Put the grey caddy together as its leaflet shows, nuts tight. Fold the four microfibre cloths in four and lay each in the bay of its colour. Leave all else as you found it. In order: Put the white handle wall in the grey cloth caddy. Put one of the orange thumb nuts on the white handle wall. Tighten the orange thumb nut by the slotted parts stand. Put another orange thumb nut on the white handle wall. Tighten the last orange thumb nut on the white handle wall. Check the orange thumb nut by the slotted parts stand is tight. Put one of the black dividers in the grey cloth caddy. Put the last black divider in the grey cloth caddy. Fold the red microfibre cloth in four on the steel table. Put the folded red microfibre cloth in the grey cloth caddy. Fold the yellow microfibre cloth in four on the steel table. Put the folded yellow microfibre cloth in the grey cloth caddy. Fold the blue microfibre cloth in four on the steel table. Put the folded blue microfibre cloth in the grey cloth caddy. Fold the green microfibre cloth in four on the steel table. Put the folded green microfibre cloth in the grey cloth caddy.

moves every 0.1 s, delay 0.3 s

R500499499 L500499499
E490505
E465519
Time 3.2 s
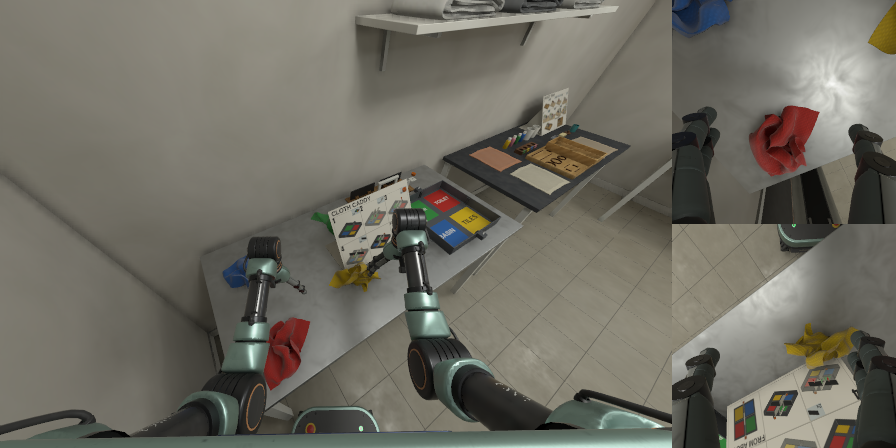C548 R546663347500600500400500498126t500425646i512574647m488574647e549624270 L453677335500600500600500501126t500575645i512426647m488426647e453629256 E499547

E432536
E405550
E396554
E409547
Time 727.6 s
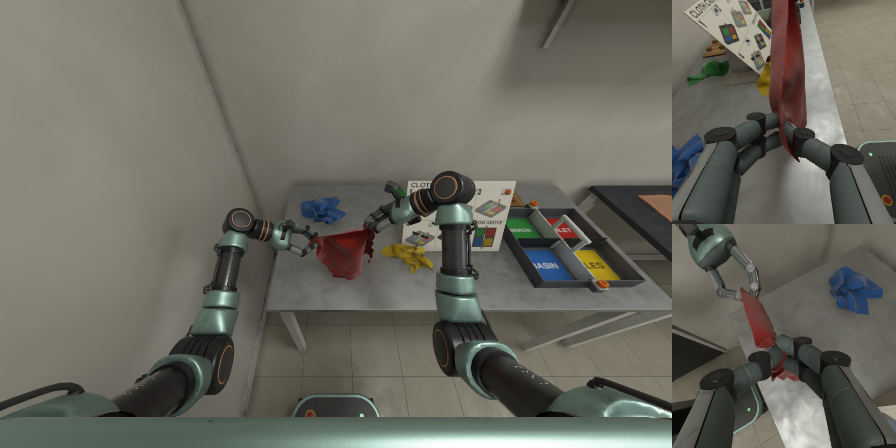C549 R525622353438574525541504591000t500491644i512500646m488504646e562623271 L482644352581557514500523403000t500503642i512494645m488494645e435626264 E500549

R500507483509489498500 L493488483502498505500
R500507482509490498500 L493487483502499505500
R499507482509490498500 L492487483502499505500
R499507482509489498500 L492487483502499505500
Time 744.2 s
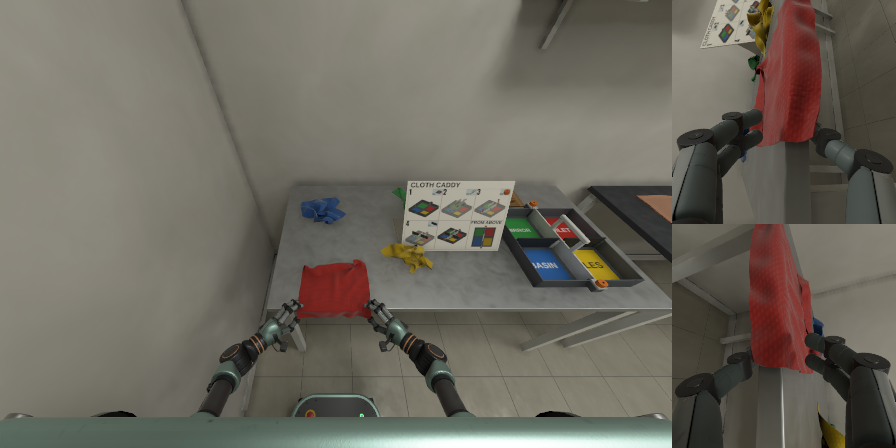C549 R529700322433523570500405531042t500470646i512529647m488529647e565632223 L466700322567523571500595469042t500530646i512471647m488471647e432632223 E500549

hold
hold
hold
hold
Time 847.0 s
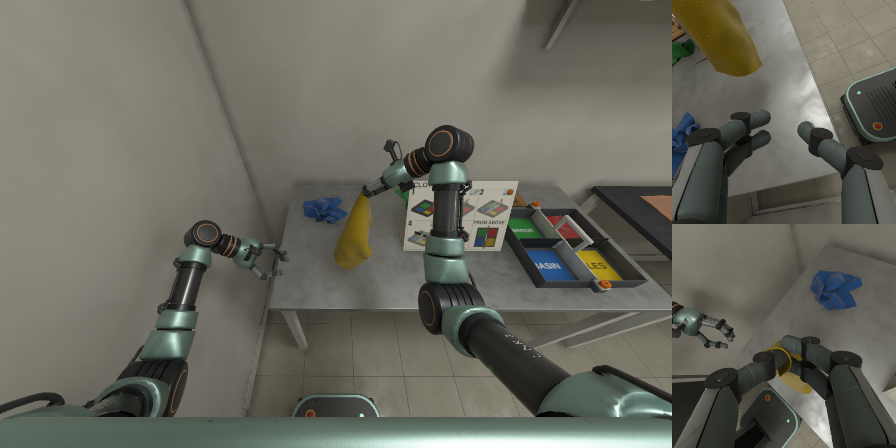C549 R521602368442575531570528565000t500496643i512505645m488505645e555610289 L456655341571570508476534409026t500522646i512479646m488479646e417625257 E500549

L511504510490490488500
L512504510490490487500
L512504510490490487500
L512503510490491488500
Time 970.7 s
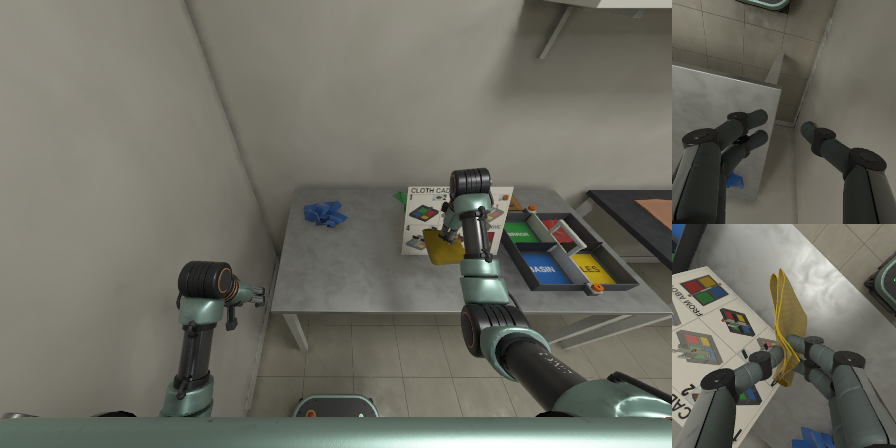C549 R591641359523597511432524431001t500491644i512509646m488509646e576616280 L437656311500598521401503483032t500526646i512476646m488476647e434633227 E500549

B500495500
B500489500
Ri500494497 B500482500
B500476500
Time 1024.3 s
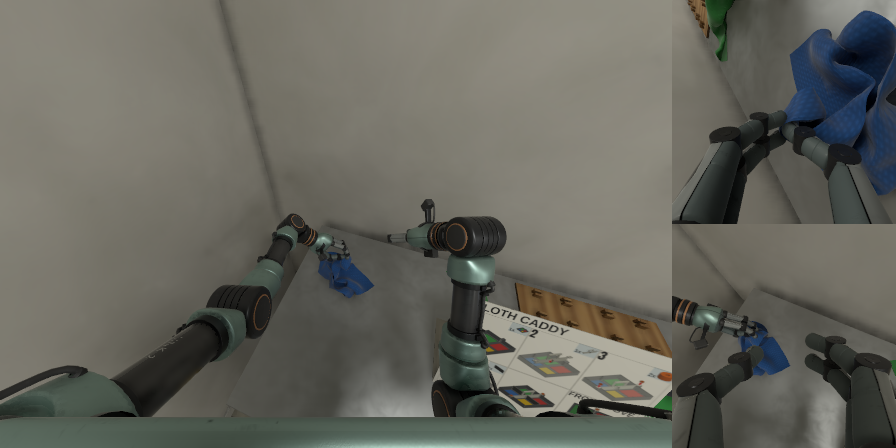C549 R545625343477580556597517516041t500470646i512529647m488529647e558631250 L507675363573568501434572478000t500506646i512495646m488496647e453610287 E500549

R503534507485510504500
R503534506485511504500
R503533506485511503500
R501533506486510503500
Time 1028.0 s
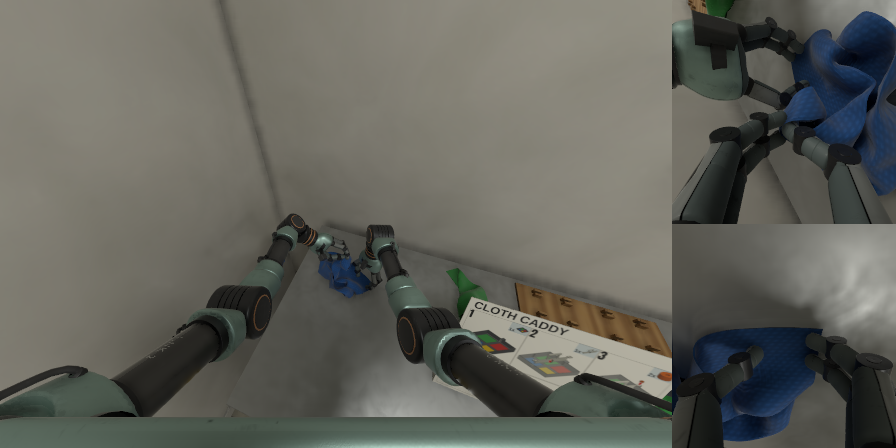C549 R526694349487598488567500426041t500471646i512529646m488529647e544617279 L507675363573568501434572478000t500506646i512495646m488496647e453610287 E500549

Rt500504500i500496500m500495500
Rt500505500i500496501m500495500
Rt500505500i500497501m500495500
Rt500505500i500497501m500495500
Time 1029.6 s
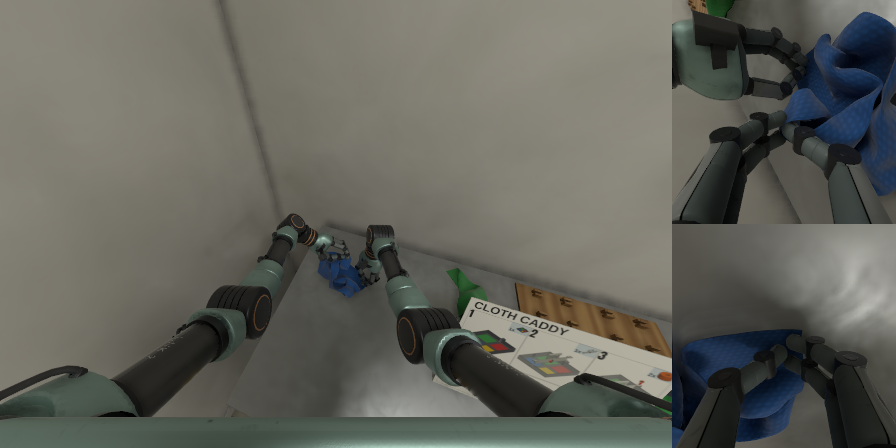C549 R526694349487598488567500426000t500496646i512509646m488506647e544617279 L507675363573568501434572478000t500506646i512495646m488496647e453610287 E500549

Ri500496500
Ri500495500
hold
Rt500505498i500499500m500495498
R500502498500500500500t500514493i500493496m500488494
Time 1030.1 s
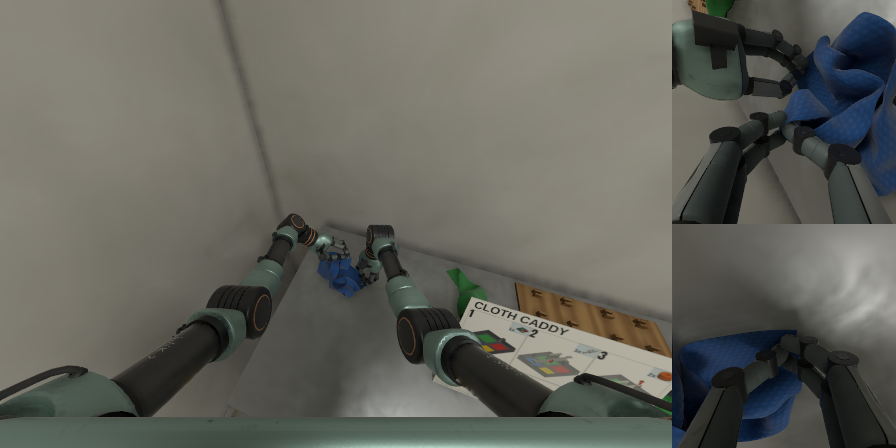C549 R526694349487598488567500426000t500495647i512504647m488504648e544617279 L507675363573568501434572478000t500506646i512495646m488496647e453610287 E500549

Rt500521488i500488493m500482491
Rt500523486i500485492m500481490
hold
R500499498
R502494498
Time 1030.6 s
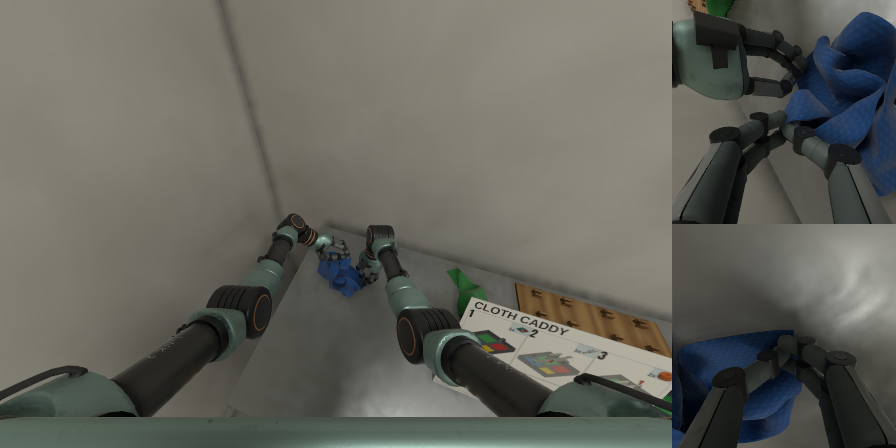C549 R526695348487599489567500426000t500498645i512502645m488501647e544617278 L507675363573568501434572478000t500506646i512495646m488496647e453610287 E500549

R505488498499499502500
R506484498498498502500
R507483498498498502500
R506483498498498502500
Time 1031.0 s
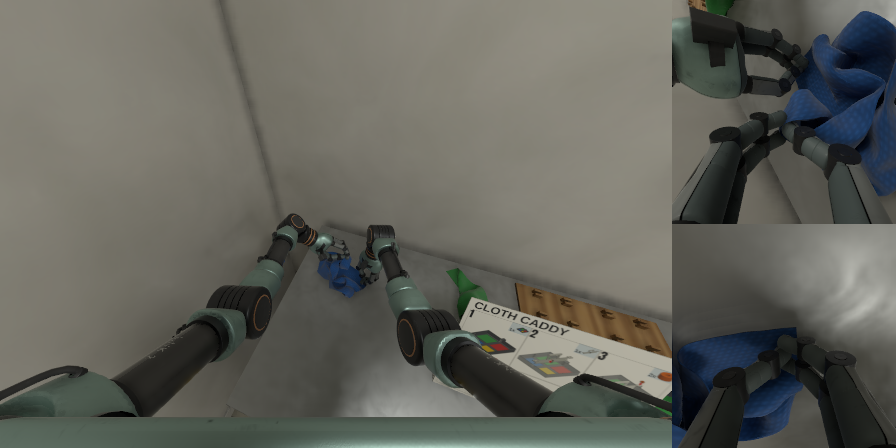C549 R527692348486598488567500426000t500499645i512502645m488501647e545618277 L507675363573568501434572478000t500506646i512495646m488496647e453610287 E500549

R506485498t500496501i500502502m500503500
R504489499499499501500
Rt500497500i500502501
hold
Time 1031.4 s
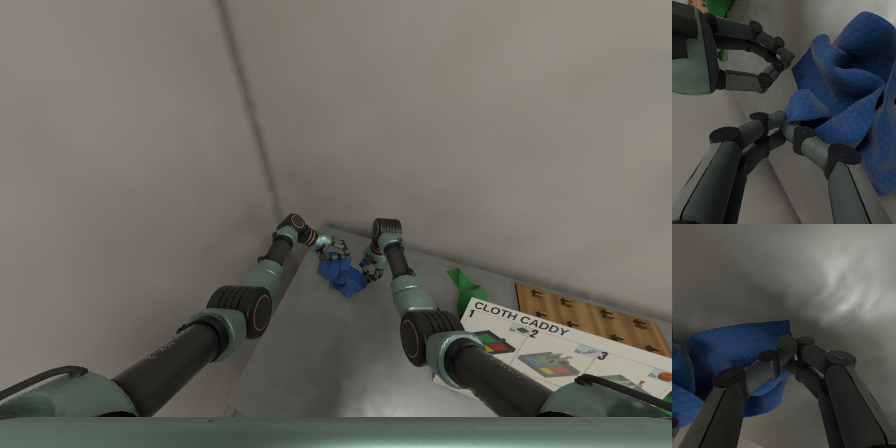C549 R529686348484598485569500428000t500498645i512503646m488502647e546618277 L507675363573568501434572478000t500506646i512495646m488496647e453610287 E500549

hold
Rt500501500i500500499m500499500
Rt500501499m500499499
hold
Rt500501499
Rt500502499i500499500m500498499
Rt500503499i500498500
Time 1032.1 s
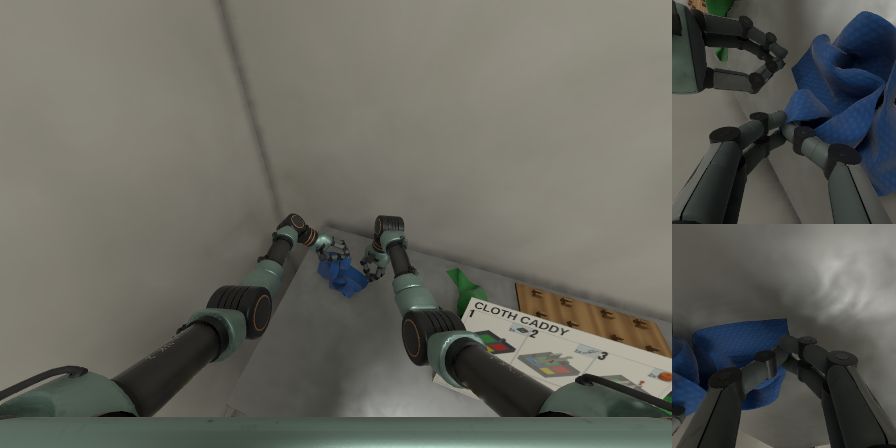C549 R530685348484597484570500428000t500495645i512504646m488503646e547618278 L507675363573568501434572478000t500506646i512495646m488496647e453610287 E500549

R498499500t500500499i500501501m500501500
R496500501500499499500t500489501i500511501m500511501
R495500503499498498500t500479501i500521501m500521501
R494500503499497497500t500475501i500523500m500523500
R495501504499497497500i500518500m500518500
R495501503499498497500
R495500503499498497500
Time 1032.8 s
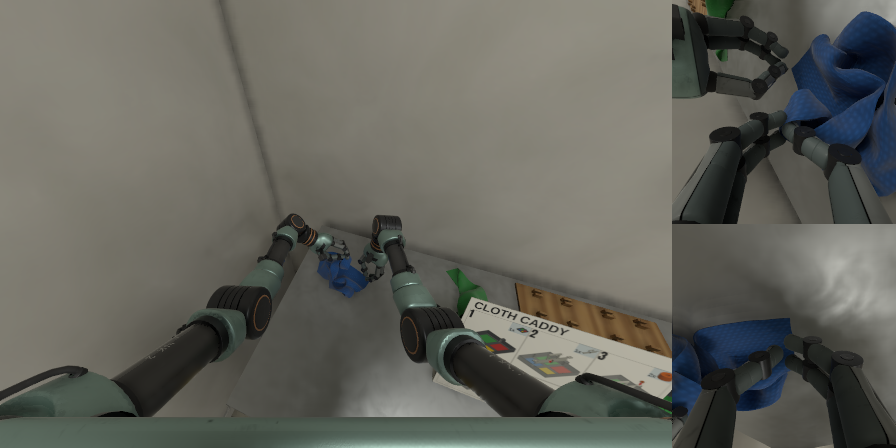C549 R528686349486598483571498429017t500482646i512516647m488516647e545615281 L507675363573568501434572478000t500506646i512495646m488496647e453610287 E500549

R494500503500498498500
R494501503500498498500
R495503502500498498500
R496505500501499498500
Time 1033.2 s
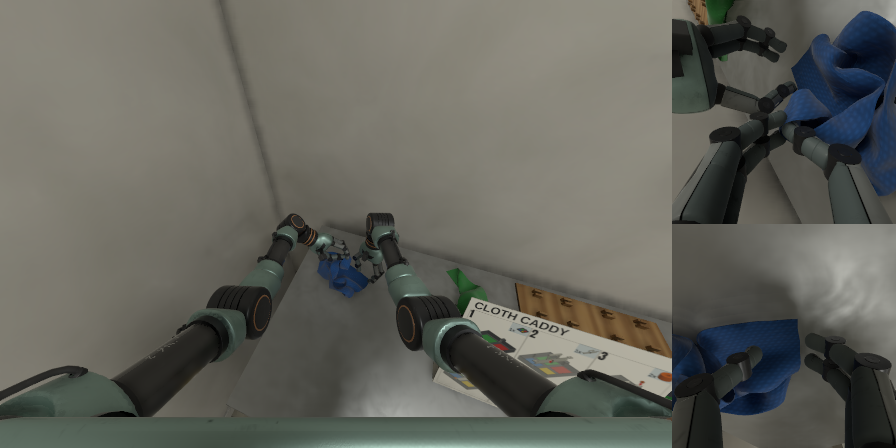C549 R526686350491598481573494432043t500469646i512529647m488529647e543612284 L507675362573568501434572478000t500506646i512495646m488496647e453610287 E500549

R496507499502500498500
R496508498503500498500
R496508498503500499500
R497506498503500499500
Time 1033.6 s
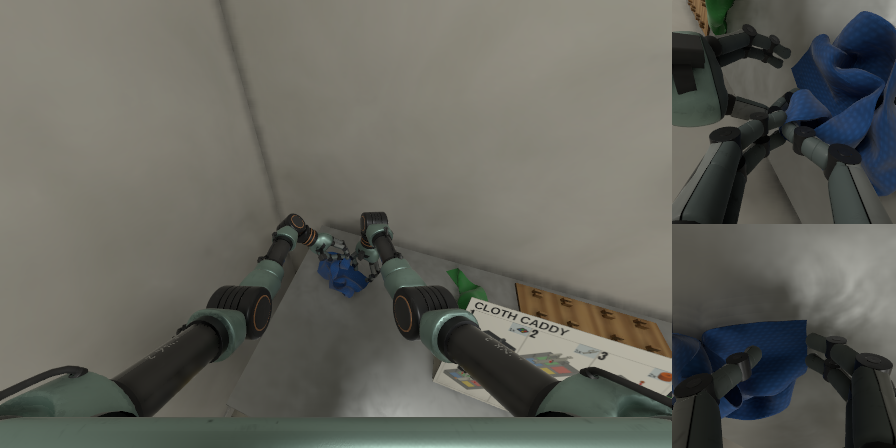C549 R524688352494598482574492433044t500469646i512530647m488529647e542610286 L507675362573568501434572478000t500506646i512495646m488496647e453610287 E500549

hold
hold
R501499499
hold
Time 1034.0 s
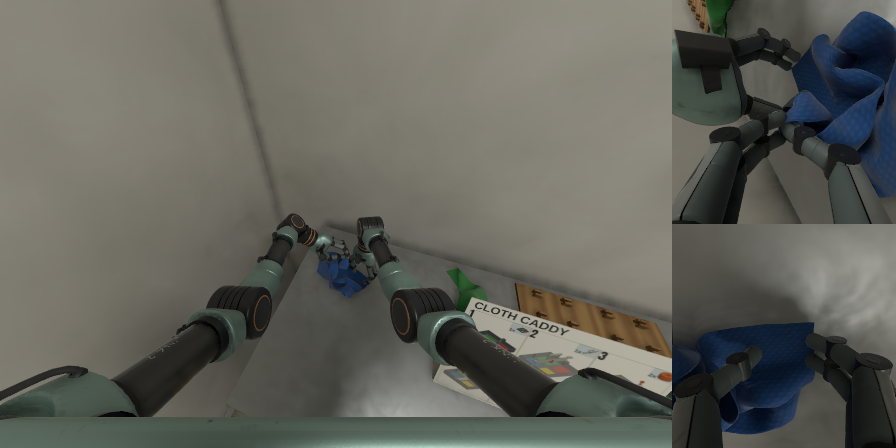C549 R523692352495599485574493433044t500469646i512530647m488529647e541610285 L507675362573568501434572478000t500506646i512495646m488496647e453610287 E500549

hold
R500501499
R500503499
R500504498
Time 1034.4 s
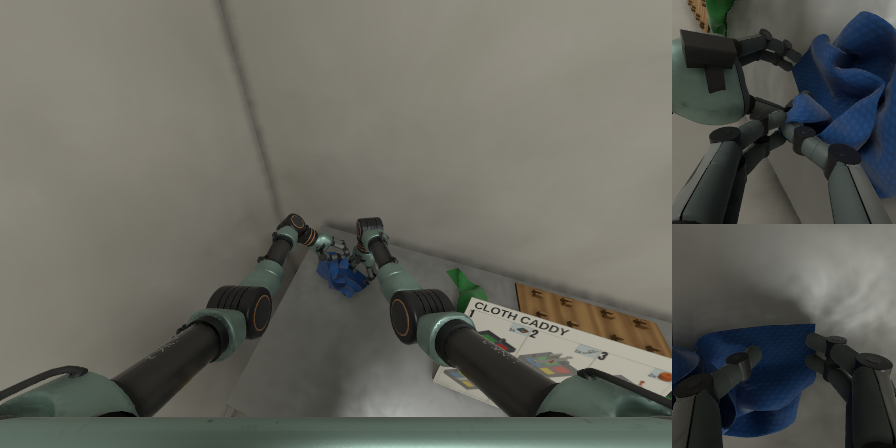C549 R523692352496599485574494433044t500469646i512530647m488529647e541610285 L507675362573568501434572478000t500506646i512495646m488496647e453610287 E500549

R500504498
R501504498
R501504499
R501503498
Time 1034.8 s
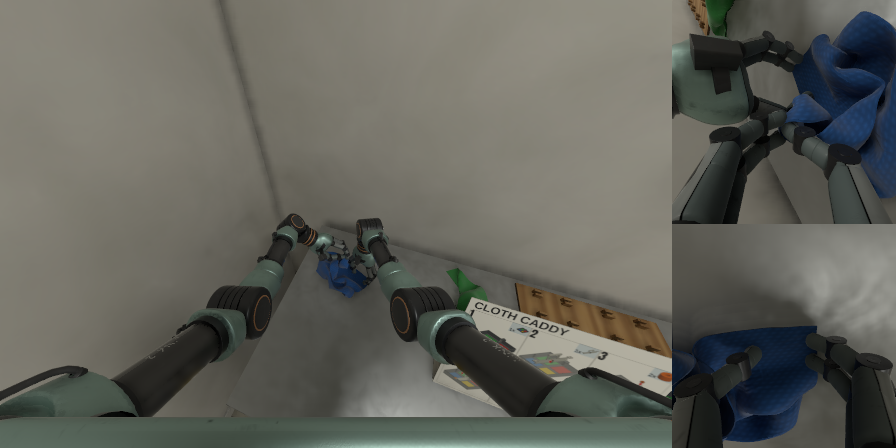C549 R523694352496599485574494433044t500469646i512530647m488529647e541609286 L507675362573568501434572478000t500506646i512495646m488496647e453610287 E500549

hold
R502502498499500500500
hold
Rt500498501
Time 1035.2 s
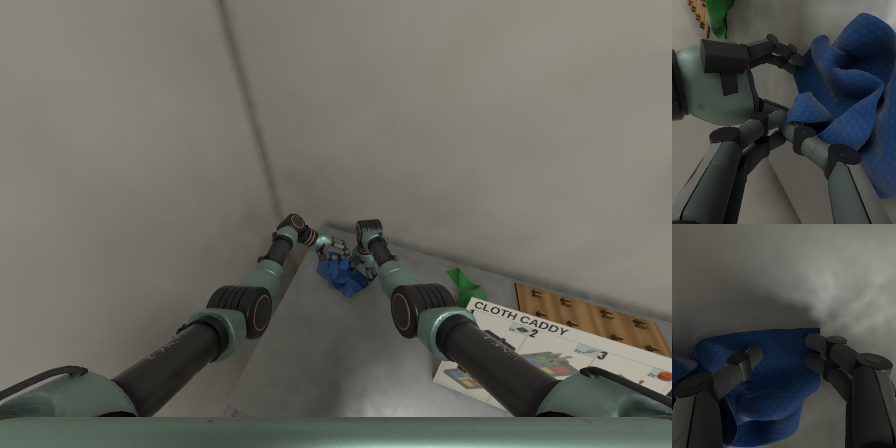C549 R523694353495599486574494433042t500470645i512530647m488529647e541609288 L507675363573568501434572478000t500506646i512495646m488496647e454610287 E500549

R501502497t500501501i500497500m500497500
Rt500504501i500495500m500494500
Ri500495500
Rt500505500i500495500m500494500
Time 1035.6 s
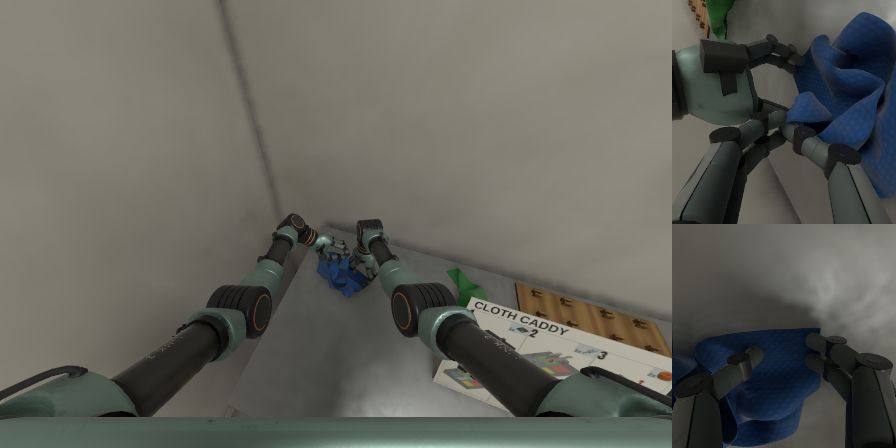C549 R523694353494599486574495433041t500471645i512529647m488529647e541608288 L507675363573568501434572478000t500506646i512495646m488496647e453610288 E500549

R503503496499500499500t500505500i500495500m500494500
Rt500506500i500495500m500494500
Ri500495500m500494500
R502502495t500505500i500495500m500494500
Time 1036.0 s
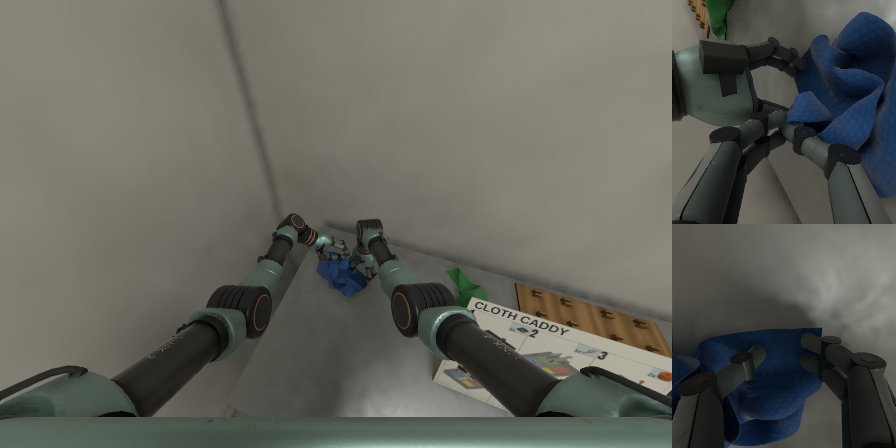C549 R522694353494599486574495433032t500474646i512523647m488522647e542608288 L507675363573568501434572478000t500506646i512495646m488496647e454610287 E500549

Rt500505500i500495500m500494500
Rt500505500i500495500m500494500
Rt500505500i500495500m500494500
Rt500505500i500495500m500494500
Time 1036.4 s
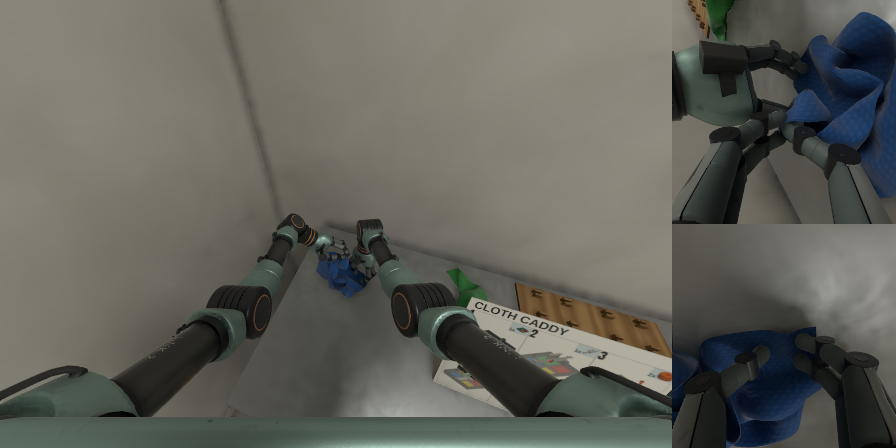C549 R523694353495599486574495433021t500478646i512518647m488515647e541608288 L507675363573568501434572478000t500506646i512495646m488496647e453610287 E500549

Rt500506500i500495500m500494500
Rt500505500i500495500m500494499
Rt500505500i500495500m500494499
Rt500505500i500495500m500494500
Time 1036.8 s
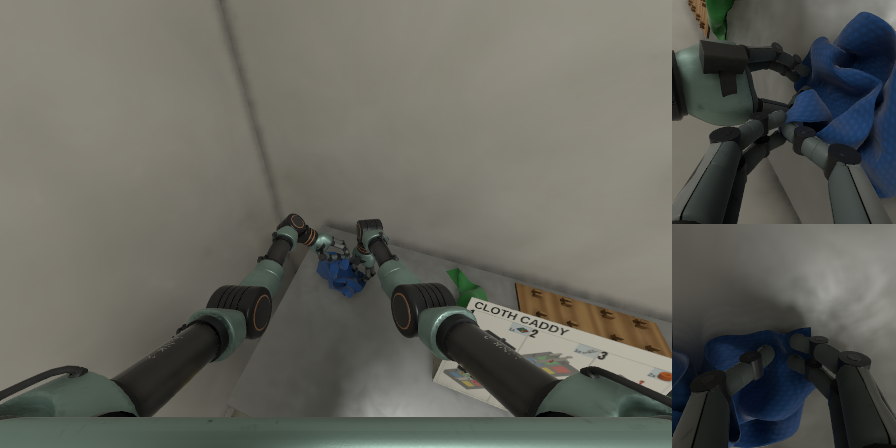C549 R523694353495599486574494433010t500483646i512512647m488509647e541608288 L507675363573568501434572478000t500506646i512495646m488496647e453610287 E500549

R501502496t500505500i500495500m500495500
Rt500505500i500495500
Rt500506500i500494500
Rt500501499i500494499
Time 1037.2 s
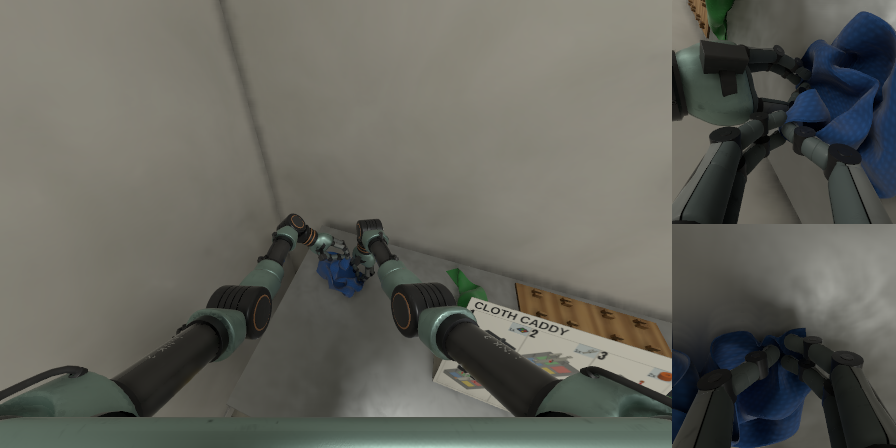C549 R523694353495599486574494433001t500488646i512508647m488503647e541608288 L507675363573568501434572478000t500506646i512495646m488496647e453610287 E500549

Ri500494499
Rt500506498i500496498m500495498
Rt500510496i500494497m500493497
Rt500512496i500494497m500493497
hold
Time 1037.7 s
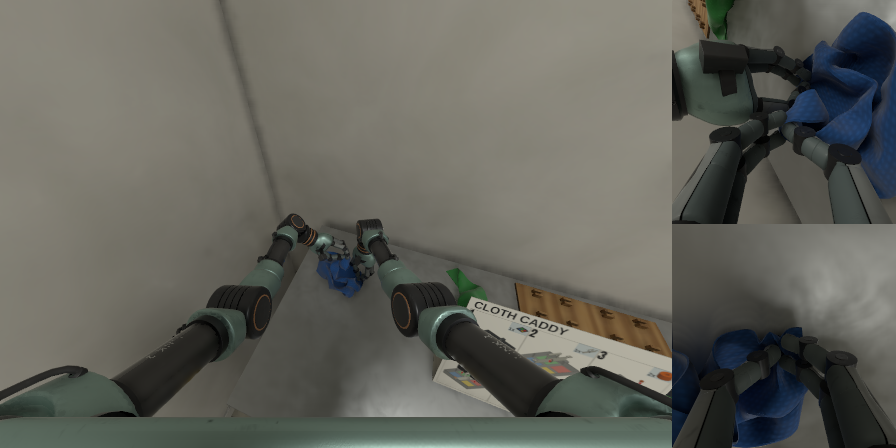C549 R523694353495599485574494433000t500488646i512505647m488501647e541608288 L507675363573568501434572478000t500506646i512495646m488496647e453610288 E500549

Rt500510496
hold
hold
Rt500512495i500491496m500491496
Rt500518491i500486494m500486493
Rt500522488i500483492m500483491
Rt500522488i500483491
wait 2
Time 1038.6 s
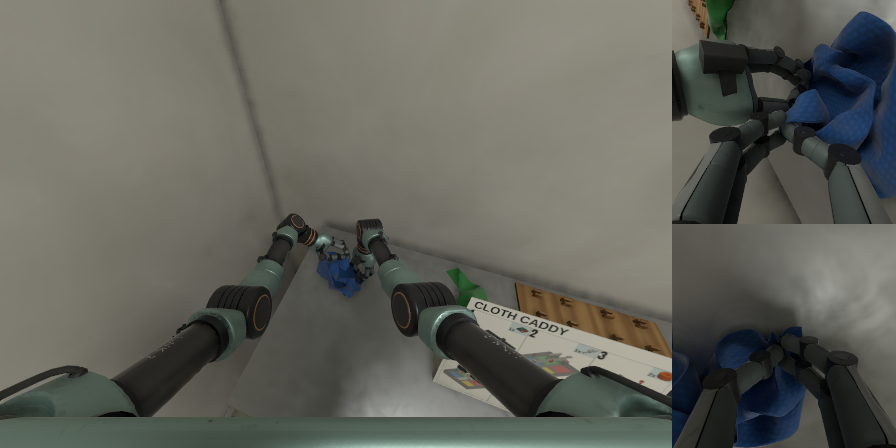C549 R523694353495599485574494433000t500491646i512505647m488500647e541608288 L507675363573568501434572478000t500506646i512495646m488496647e453610287 E500549

R501498496
R502494495
R503490496499500500500
R503488496t500515492i500487494m500495497
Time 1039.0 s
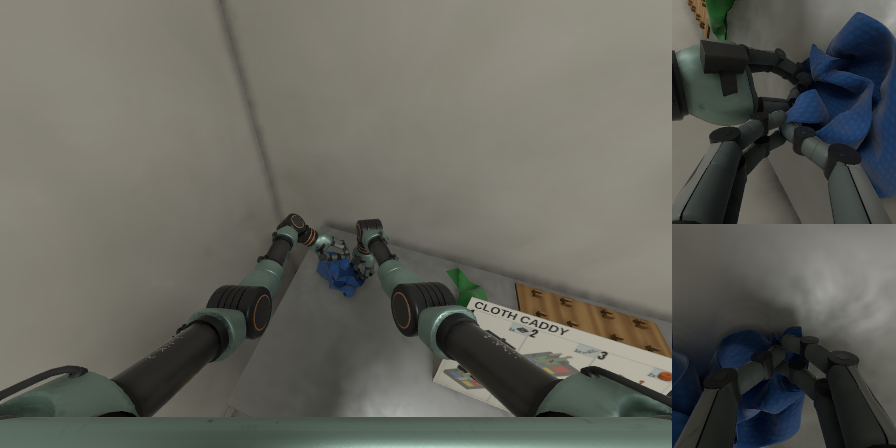C549 R523694352495599485574494433000t500492645i512505646m488494644e541609287 L507675363573568501434572478000t500506646i512495646m488496647e453610287 E500549

R504488497498500501500t500509496i500491497m500499500
R504489498498500502500
R505489499498500502500
R505490498497500501500
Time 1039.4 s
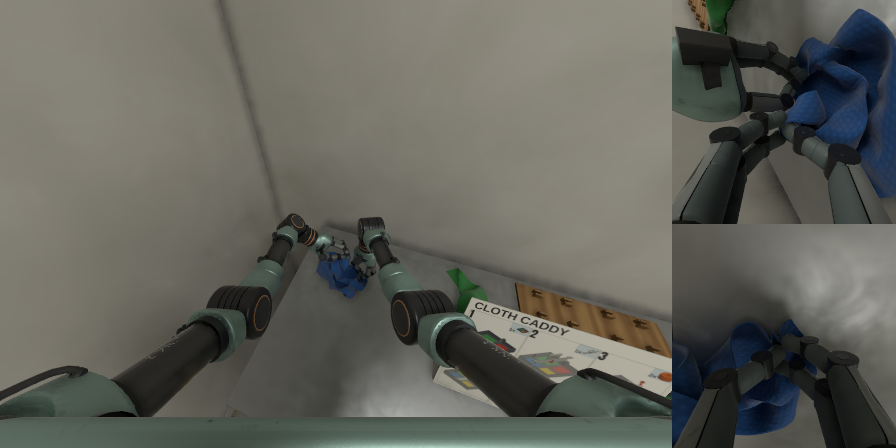C549 R524690351495599484574493434000t500493645i512506647m488494644e541611285 L507675363573568501434572478000t500506646i512495646m488496647e453610287 E500549

hold
hold
hold
R500498499
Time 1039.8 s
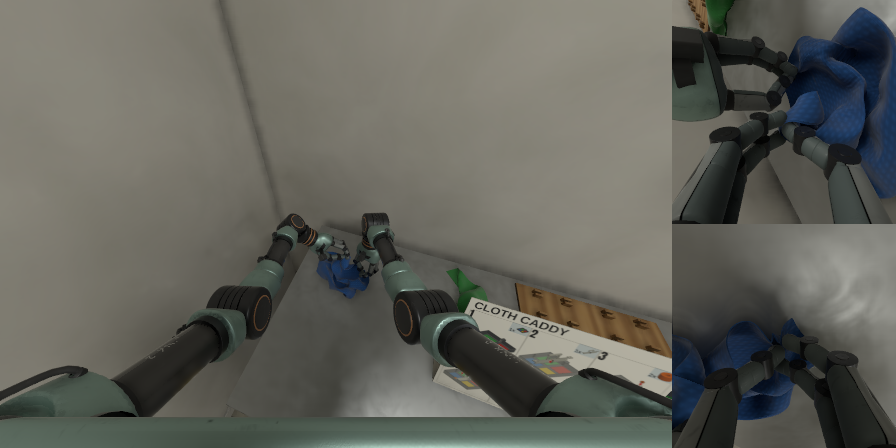C549 R526687351493598480574492434000t500492645i512506647m488495645e543611286 L507675362573568500434572478000t500506646i512495646m488496647e453610287 E500549

hold
R501496498502498502500 L498497497500499500500
R502489495506494506500 L492491493499496500500
R503482492510490509500 L487487488498493500500
R503478490511488510500t500510495m500497498 L485484485497492499500
R503478491511487510500t500512494i500488494m500496497 L485484485497493499500
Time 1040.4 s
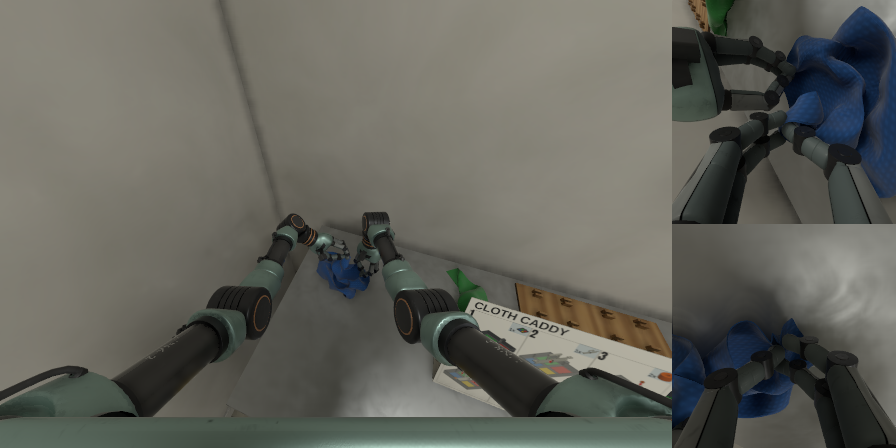C549 R526686351492598482576495435000t500492645i512506647m488495645e543614282 L506675362573568501434572477000t500506646i512495646m488496647e453613284 E500549

R503480492511487509500t500515492i500487493m500494496 L485484487498493499500
R503480493511488510500t500516492i500485493m500493496 L485485488498493499500
R503480493511488510500t500512494i500489495m500496498 L485485488497492499500
R503480493511488510500 L486485487497492499500
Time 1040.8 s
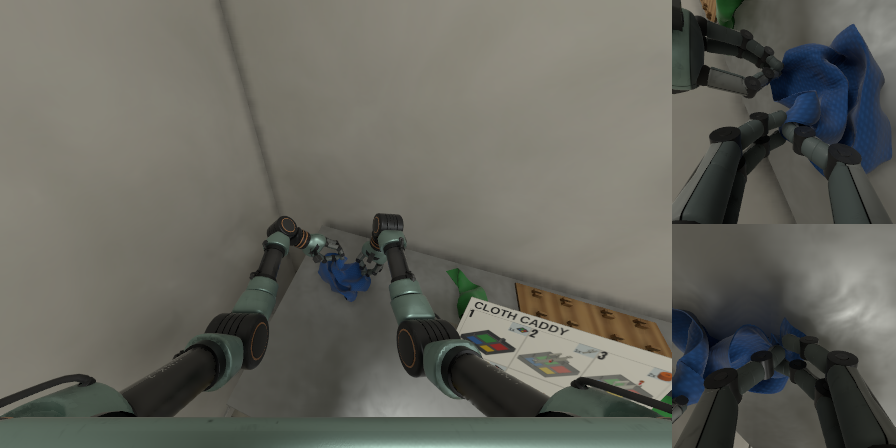C549 R527678349480598495585515450000t500493645i512506647m488495644e545622271 L500669358573568506437571468000t500506646i512495646m488496647e451621274 E500549

R503480492511487510500 L486485487497493499500
R504479492511487510500t500509496i500490496m500498499 L485485487498493500500
R503480493511488510500 L485485488498493500500
R502480491511487509500 L487484486496492499500
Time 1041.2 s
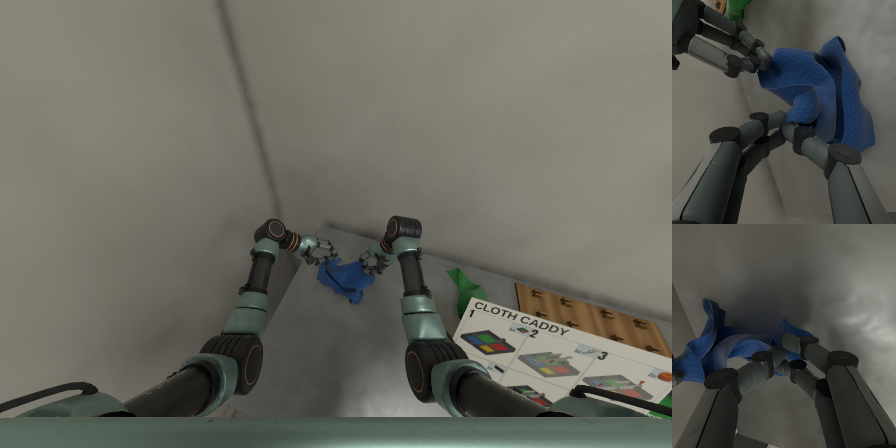C549 R528671346468595505589531466000t500493645i512506647m488495644e548626264 L495663353573567512442570460000t500506646i512495646m488496647e449625266 E500549

R500479487511486506500i500491496 L490483483494491499500
R497479483511486503500 L493483479492491499500
R496479480512486502500 L494482478491490498500
R496479480512485501500 L494481478490490498500
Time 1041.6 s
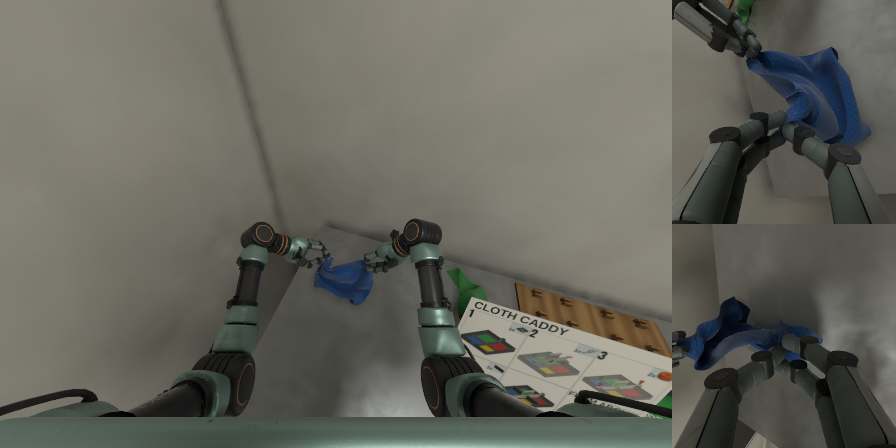C549 R528662343453587513587548492000t500493645i512506647m488495644e556629257 L488657348572567517448569449000t500506646i512495646m488496647e446629258 E500549

R496479482511485501500 L494482479490490498500
R496479482511486501500 L494482479491491498500
R496480482511486501500 L494482479491491498500
R496479481512485501500 L494481478491491499500
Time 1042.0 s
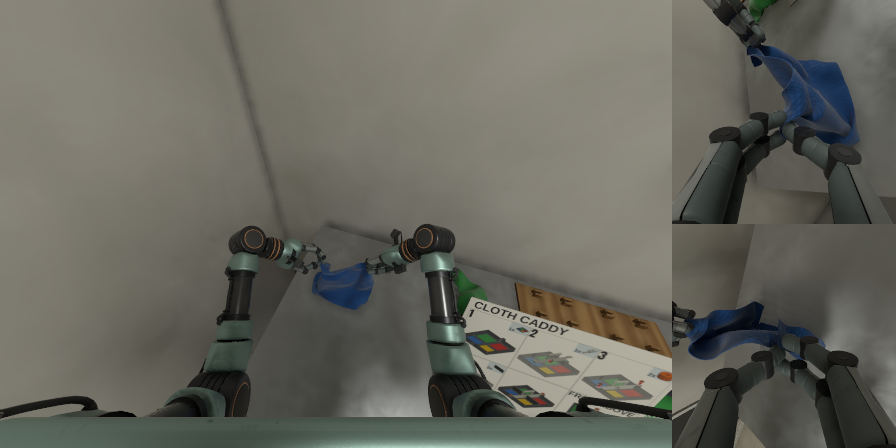C549 R527653336448584517585549518000t500493645i512506647m488495644e557631250 L486649339570568519457562434000t500506646i512495646m488496647e445631251 E500549

R496479481511485502500 L495482479491490499500
R497479481511486502500 L495482479490490498500
R497480482512486501500 L494482478490490498500
R496480482512486501500 L494482479491491499500
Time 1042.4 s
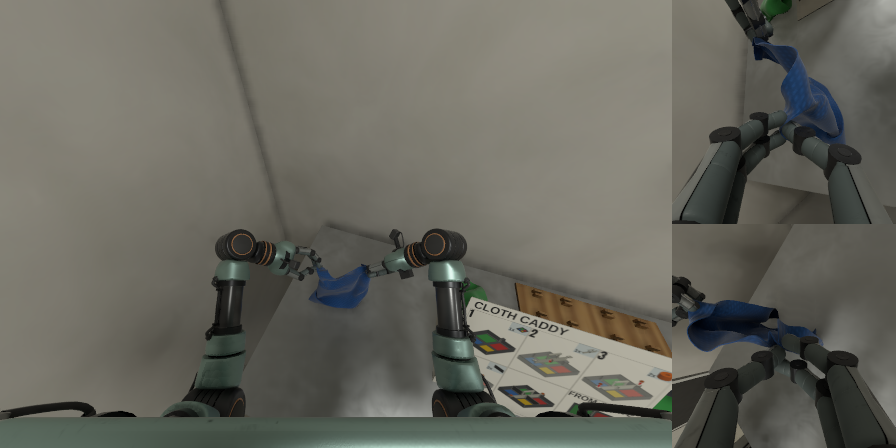C549 R525645329443580520578545543000t500493645i512506647m488495644e559632245 L483642331569570520468554422000t500506646i512495646m488496647e444632245 E500549

R496479482511485501500 L494482478491491499500
R496479481511485501500 L494482478490491498500
R496479482511485502500 L494482479490490498500
R497482484510487502500 L495485482492492499500
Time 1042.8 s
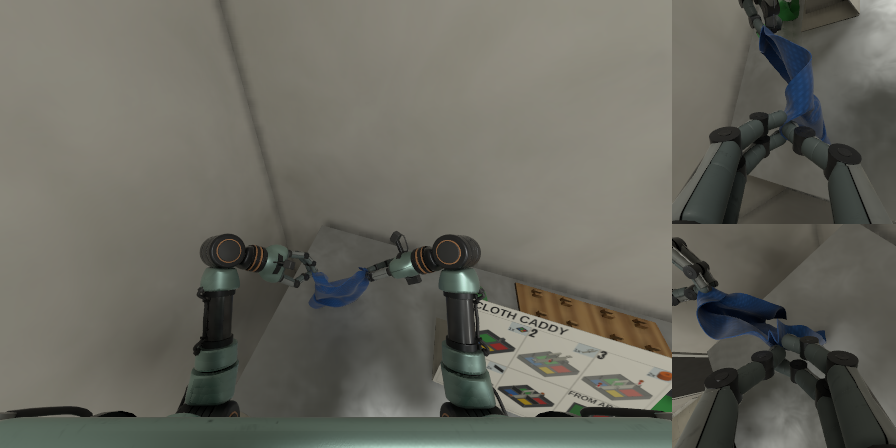C549 R524637323439576521569538561000t500493645i512506647m488495644e560633242 L481636324568571520480544413000t500506646i512495646m488496647e442633242 E500549

R499490491506493501500 L498491489496496499500
hold
hold
hold
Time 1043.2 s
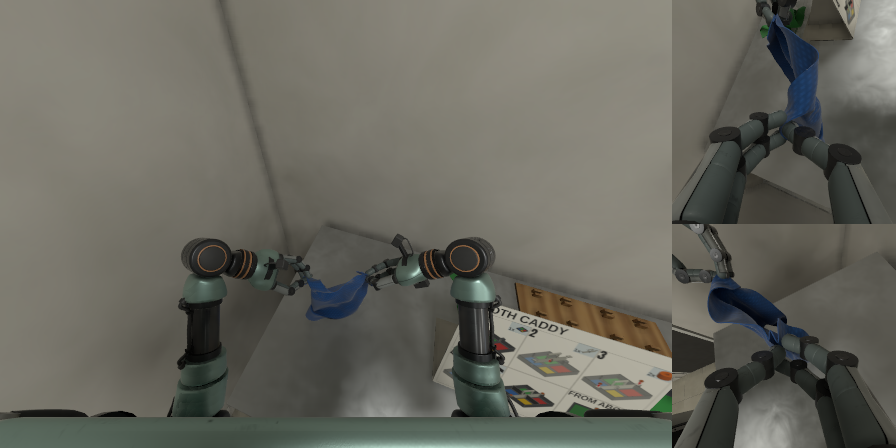C549 R522629315433572519553528580000t500493645i512506647m488495644e566633239 L479629315567572520494532405000t500506646i512495646m488496647e439633239 E500549

R499499499
hold
B499500499
B493503495
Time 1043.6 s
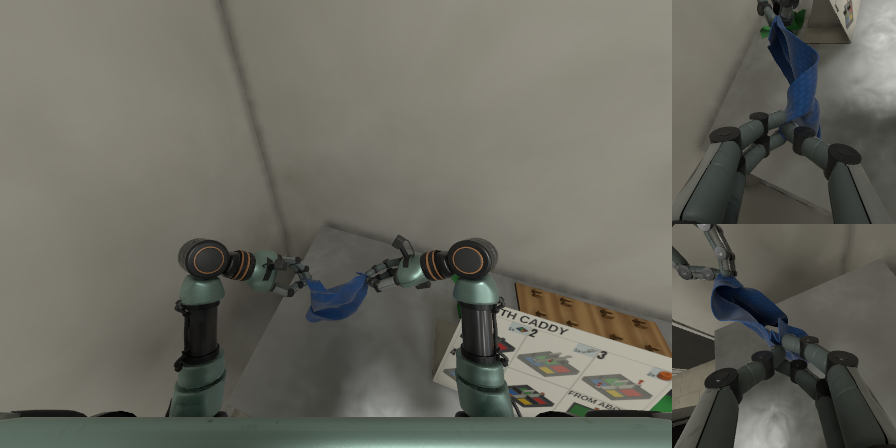C549 R522629315433571519552527581000t500493645i512506647m488495644e565633239 L479629315567572520494532405000t500506646i512495646m488496647e439633239 E500549

B481507488
B468512480
B456516472
B447520465
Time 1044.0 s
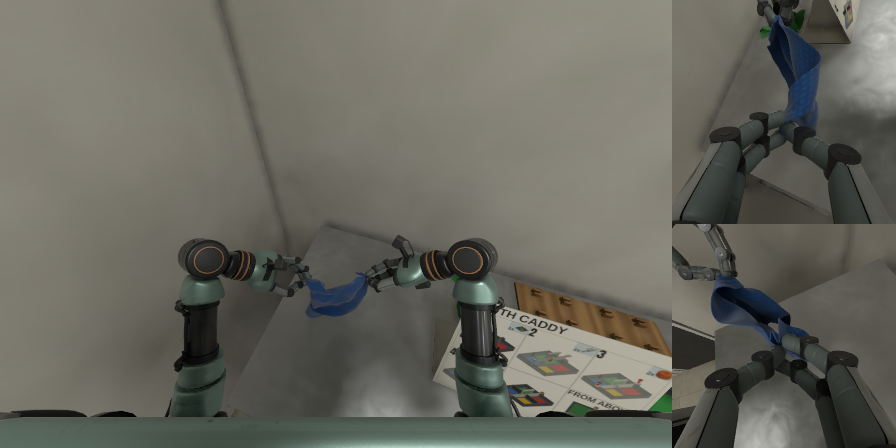C549 R522629315433571519552528581000t500493645i512506647m488495644e564633236 L479629314567572519494531405000t500506646i512495646m488496647e438633236 E500549

B441523461
B437525459
R499500502 B438525459
B441523461
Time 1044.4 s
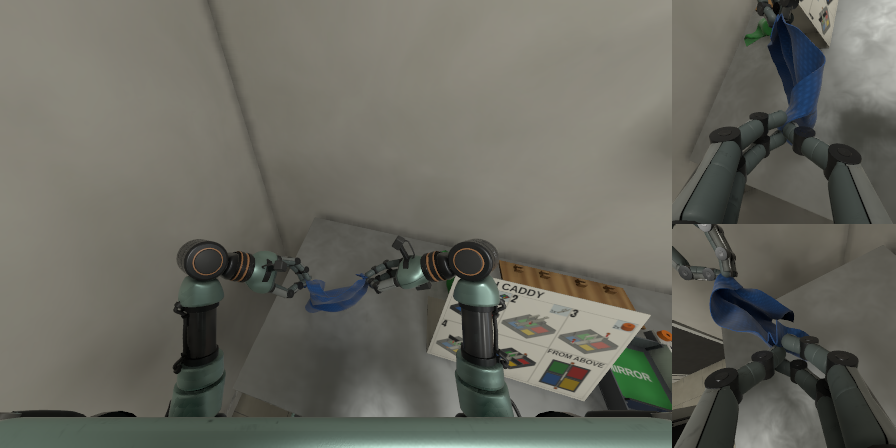C549 R522628314433571519552527581000t500493645i512506647m488495644e564633234 L479628314567572520494532405000t500506646i512495646m488496647e438633236 E500549

B448520465
B455517470
B465513477
B477509485
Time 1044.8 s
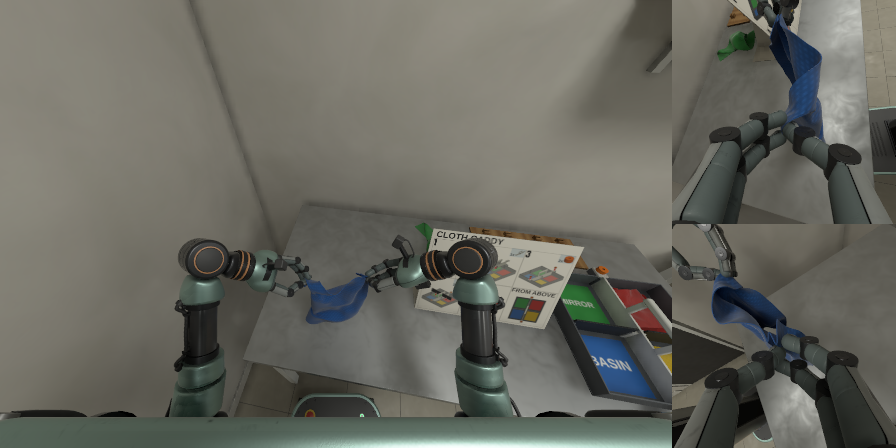C549 R522628315433571519552527581000t500493645i512506647m488495644e565633240 L479628315567572520494532405000t500506646i512495646m488496647e439633240 E500549

L500500502 B490504493
B491505496
B482510493
B467519488
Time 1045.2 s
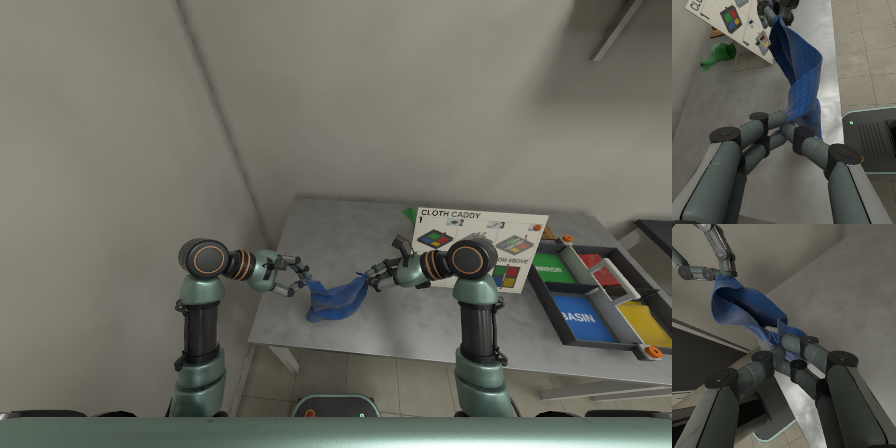C549 R522628316433571520552527581000t500493645i512506647m488495644e566633241 L479628316567571520494532406000t500506646i512495646m488496647e439633241 E500549

B455525484
B449529482
B448530481
B453527482
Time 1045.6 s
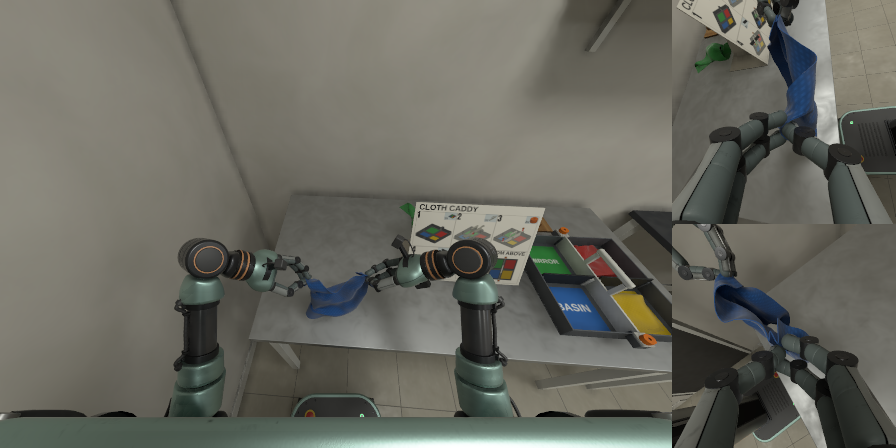C550 R522629314432571519552528581000t500493645i512506647m488495644e564632235 L478629313567572519494531405000t500506646i512495646m488496647e437632235 E500549

B462521486
B475514490
B490506496
hold
